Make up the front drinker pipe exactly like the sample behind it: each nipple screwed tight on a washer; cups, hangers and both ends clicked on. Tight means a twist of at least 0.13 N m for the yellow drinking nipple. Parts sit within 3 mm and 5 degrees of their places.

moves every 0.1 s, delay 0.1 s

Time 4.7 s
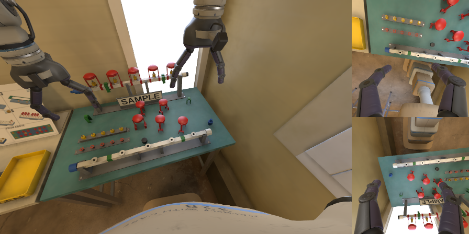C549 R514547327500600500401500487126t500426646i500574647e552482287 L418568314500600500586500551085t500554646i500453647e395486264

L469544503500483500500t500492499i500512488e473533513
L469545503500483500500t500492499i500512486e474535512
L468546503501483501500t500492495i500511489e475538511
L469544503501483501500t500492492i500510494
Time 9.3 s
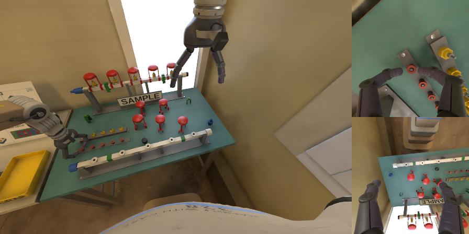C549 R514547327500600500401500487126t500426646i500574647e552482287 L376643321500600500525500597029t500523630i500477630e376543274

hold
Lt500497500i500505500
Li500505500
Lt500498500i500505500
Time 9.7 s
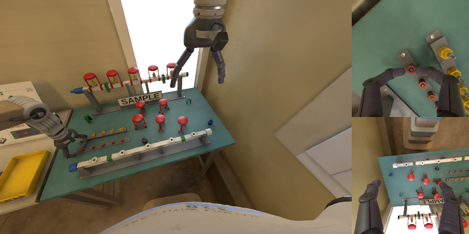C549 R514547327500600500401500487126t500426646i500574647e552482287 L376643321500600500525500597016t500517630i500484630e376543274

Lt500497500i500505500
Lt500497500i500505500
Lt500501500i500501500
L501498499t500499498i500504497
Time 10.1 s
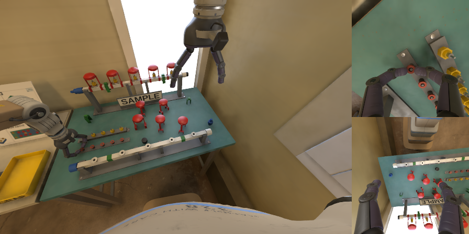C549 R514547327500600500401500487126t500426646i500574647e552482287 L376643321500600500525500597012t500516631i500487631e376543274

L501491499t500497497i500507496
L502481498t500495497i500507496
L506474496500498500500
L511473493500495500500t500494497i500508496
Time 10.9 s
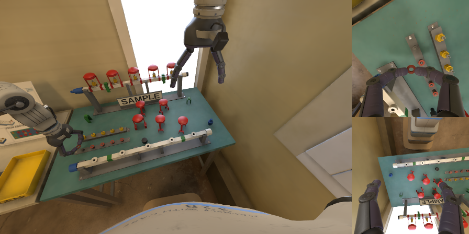C549 R514547327500600500401500487126t500426646i500574647e552482287 L387624314500600501507499600012t500517630i500487630e370532268

L540471476499483500500e502476498
L542477474499483499500e505480501
L543483473499483499500e505486503
L541489475499485499500e509489508
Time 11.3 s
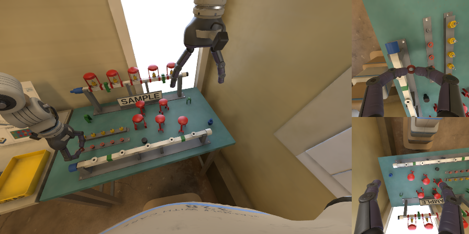C549 R514547327500600500401500487126t500426646i500574647e552482287 L403614304500600501483499598012t500516630i500487630e371524267

L529500483499490499500e510493510
L517509490499494500500
L506510496
L502506498499500499500
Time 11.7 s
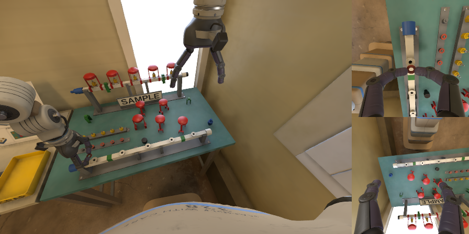C549 R514547327500600500401500487126t500426646i500574647e552482287 L410617300499600500473499596012t500516630i500487630e374523270

L501502499
L502499499500500500500
L502498499
hold
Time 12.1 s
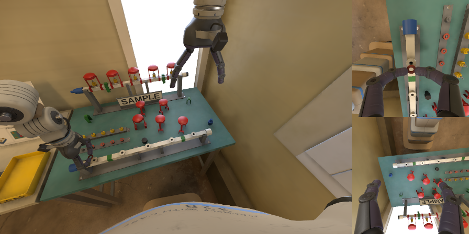C549 R514547327500600500401500487126t500426646i500574647e552482287 L411618300500600500473500596012t500516630i500487630e374524270

hold
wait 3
L501505498
L500511498
L500515499
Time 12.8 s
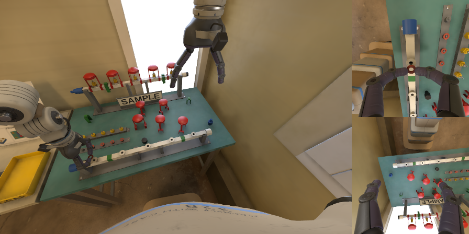C549 R514547327500600500401500487126t500426646i500574647e552482287 L410618300500600500473500596012t500516630i500487630e374524270

L500513499
L501509499
L501504499
hold
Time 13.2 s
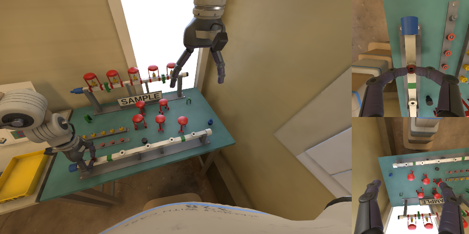C549 R514547327500600500401500487126t500426646i500574647e552482287 L410625299500600500473500596012t500516630i500487630e374528271

L501499499
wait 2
Lt500497499i500504498
Lt500501500i500501500
Lt500502500i500498500
Lt500505500i500495500
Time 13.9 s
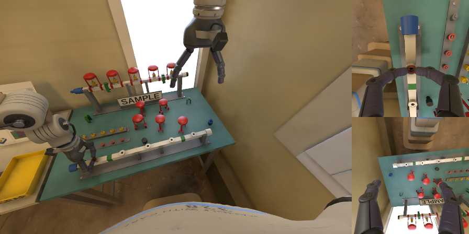C549 R514547327500600500401500487126t500426646i500574647e552482287 L410625299500600500473500596013t500517630i500487630e374528271

Lt500507500i500490500
L501497499t500507501
L501488500t500503500
L498478503500498500500
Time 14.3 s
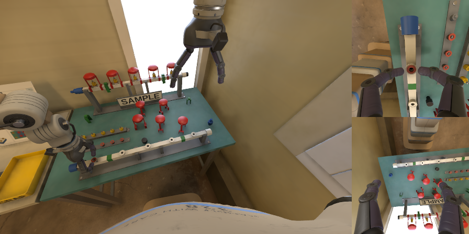C549 R514547327500600500401500487126t500426646i500574647e552482287 L410623300500600500473500596029t500524630i500478631e374527271

L486478515500491500500t500499500
L473486529500483500500
L466500538500478500500
L466513538500477500500e511508514
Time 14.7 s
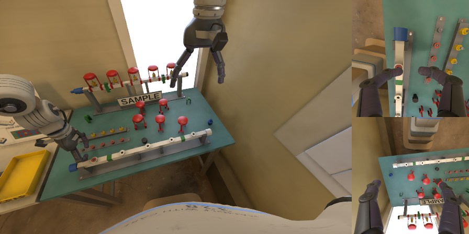C549 R514547328500600500401500487126t500426646i500574647e552482287 L401618310500600500454501589029t500524630i500477631e373525270

L469523535500478501500e515515519
L473527529501480501500
L482526519501485501500
L489523511501491501500
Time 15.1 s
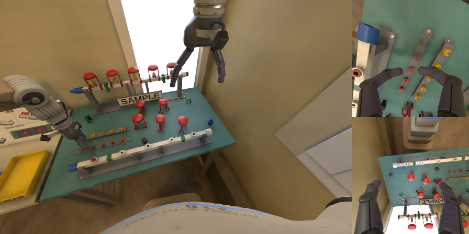C549 R514547327500600500401500487126t500426646i500574647e552482286 L390628322501600499431501573029t500523630i500477631e378532276

L495518506501496501500
L499512502
L501507499
L501503498
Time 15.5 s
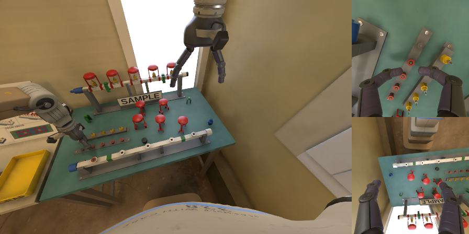C549 R514547327500600500401500487126t500426646i500574647e552482286 L388635324500600499429500570029t500523630i500477631e380536278

hold
hold
hold
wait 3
L501505499
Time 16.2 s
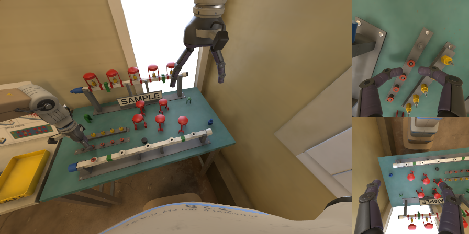C549 R514547327500600500401500487126t500426646i500574647e552482286 L388635324500600500429500570029t500523630i500477631e380536278

L501512499
L501515499
L501514499
L502509500
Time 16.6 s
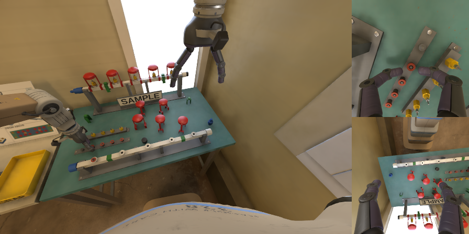C549 R514547327500600500401500487126t500426646i500574647e552482286 L388641324500600500429500570029t500523630i500477631e382540279

L502504499
hold
hold
hold
Lt500495500i500505500
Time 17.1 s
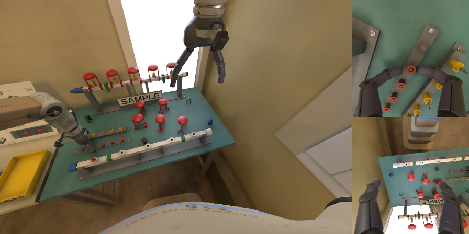C549 R514547327500600500401500487126t500426646i500574647e552482286 L388643325500600500429500570029t500523630i500477631e382541280

hold
Li500505500
Lt500497500i500505500
Li500505500
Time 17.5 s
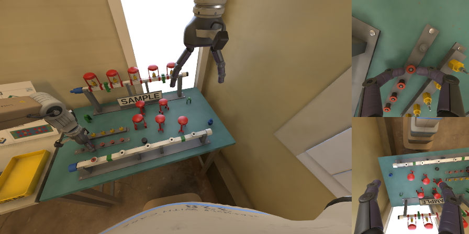C549 R514547327500600500401500487126t500426646i500574647e552482286 L388643325500600500429500570019t500518630i500483631e382541280

Lt500497500i500505500
Lt500497500i500505500
Lt500500499i500501499
Lt500499498i500504497
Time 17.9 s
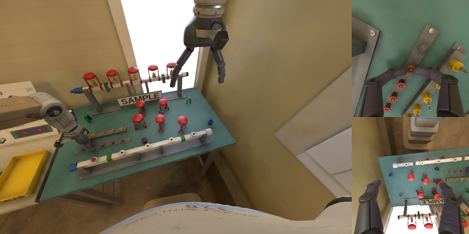C549 R514547327500600500401500487126t500426646i500574647e552482286 L388643325500600500429500570014t500517631i500486631e382541280

L501497499t500498498i500505497
L501490498t500497499i500505498
L502481498
L506475497500501500500t500495498i500506498
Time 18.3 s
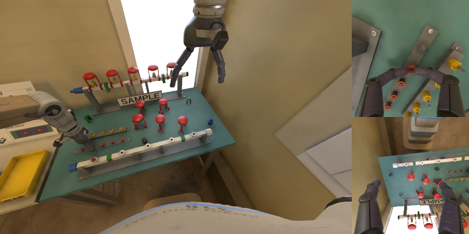C549 R514547327500600500401500487126t500426646i500574647e552482286 L388639324500600500429500570013t500517630i500487630e381539279

L513473495500503500500i500507497
L524472491500507500500t500494497i500508496
L534471488500511500500i500509496
L541470486499513500500e506478503
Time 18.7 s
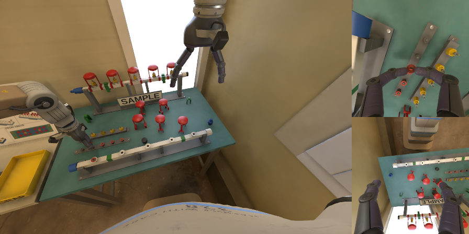C549 R514547327500600500401500487126t500426646i500574647e552482286 L397628321500600501436499577012t500516630i500487631e379532277

L543471485499514500500
L545474485499514500500
L548476484500514500500
L548481484499513500500
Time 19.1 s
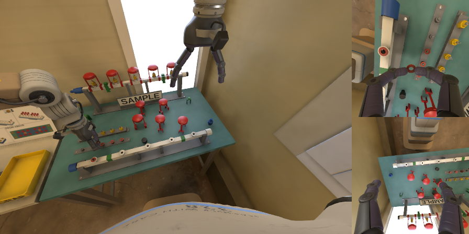C549 R514547327500600500401500487126t500426646i500574647e552482286 L413619316499600500450499587012t500516630i500487631e382525278

L549484483499513499500
L548489484499513499500
L543494485499512500500
L530503489500508500500
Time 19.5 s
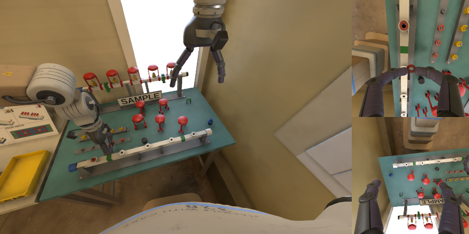C549 R514547327500600500401500487126t500426646i500574647e551482286 L434613309499600500469500595012t500516630i500487631e392521285

L516510494500504499500
L506510497
L501505499
L500502499
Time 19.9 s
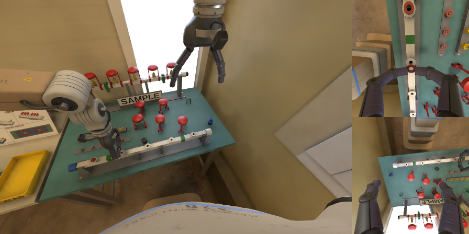C549 R514547327500600500401500487126t500426646i500574647e551482286 L438617307500600500473500596012t500516630i500487631e395524287

hold
hold
hold
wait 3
L502505498
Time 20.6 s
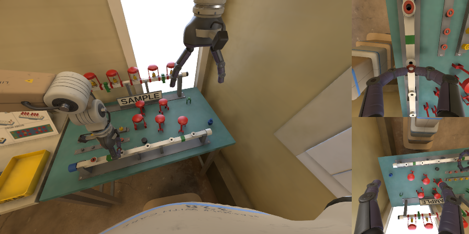C549 R514547327500600500401500487126t500426646i500574647e551482286 L438617307500600500473500596012t500516630i500487631e395524287

L502511498
L501513499
L501512499
L501509499
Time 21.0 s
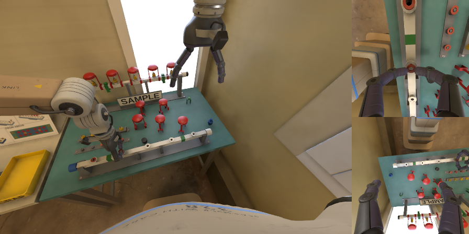C549 R514547327500600500401500487126t500426646i500574647e551482286 L438622307500600500473500596012t500516630i500487631e395527287

L501505499
Le502497501
hold
hold
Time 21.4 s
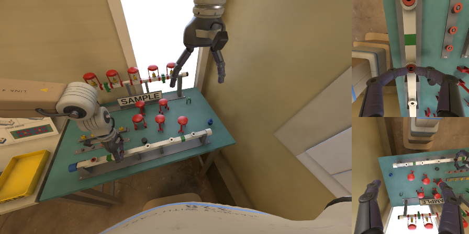C549 R514547327500600500401500487126t500426646i500574647e552482286 L438624307500600500473500596012t500516630i500487631e396529288

hold
hold
hold
L500499499
hold
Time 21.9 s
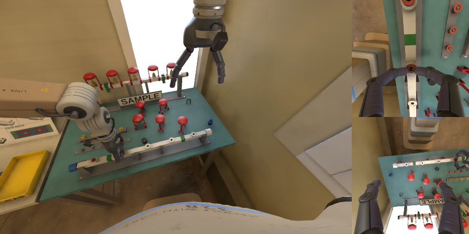C549 R514547327500600500401500487126t500426646i500574647e552482287 L438625307500600500473500596012t500516630i500487631e396528288

hold
Li500509494
hold
hold
R509506499500498500500 L501499499500501500500t500497499i500505498
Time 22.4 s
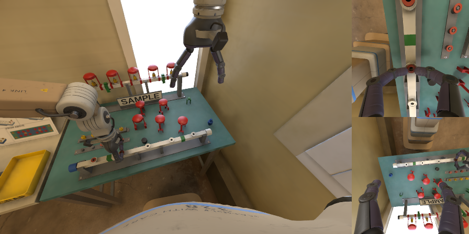C549 R514547327500600500401500487126t500426646i500574647e552482287 L438625307500600500473500596012t500516630i500487631e396528288

R518513500500496500500e524500506 Lt500499500i500500501
R529522502500493500500e535499505 Lt500502500i500498500
R537529502500492500500e540502506 Lt500505500i500495500
R540532502500491501500e542508509 Lt500509500i500489500
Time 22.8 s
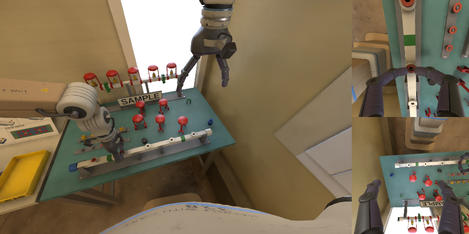C549 R520553328500600500402500481126t500426646i500574647e561482288 L438625307500600500473500596013t500516630i500487631e396528288

R539531502500490501500 L500497499t500509500i500491500
R532525501500492500500 L499489499500499501500
R523518500500494500500 L496480500500498500500t500499500i500498500
R514511499 L482479508500493500500
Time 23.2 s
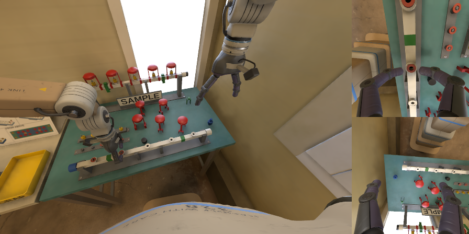C549 R535565329499600500405499469126t500426646i500574647e576485291 L438623307500600500473500596032t500526630i500478631e395527288

R507505499501498500500 L466486516500488500500
R502501499 L456499521500484500500
L453511522500482500500
L454518522500482500500
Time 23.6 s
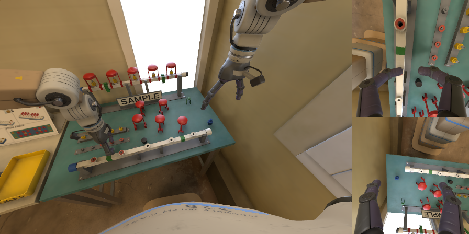C549 R539569329499600500406499465126t500426646i500574647e581487292 L424619315500600499456501590029t500523630i500477631e387526283

L455519522501482501500
L458518520501483501500
L464516518501485501500
L475516513501490501500
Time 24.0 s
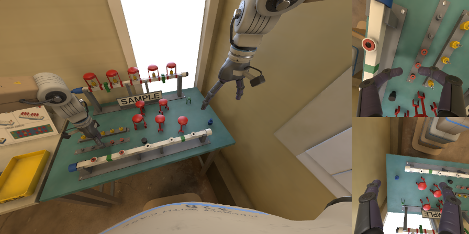C549 R539569329499600500406500465126t500426646i500574647e581487291 L408626323500600499437501577029t500523630i500477631e384531281

L484517508501494501500
L494514503501497500500
L499510500
L501506499
